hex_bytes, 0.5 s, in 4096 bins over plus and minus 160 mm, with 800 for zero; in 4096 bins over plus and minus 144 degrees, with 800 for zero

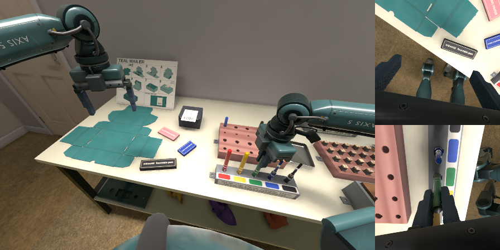R 249 389 280, 0 100 1, 5 1 -100, 13. L -226 231 357, 0 100 0, 98 0 19, 110. Base. Camera 511, 0 64 77, 100 0 0

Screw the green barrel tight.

807800802801802A37FFF800800800800800800000800800800
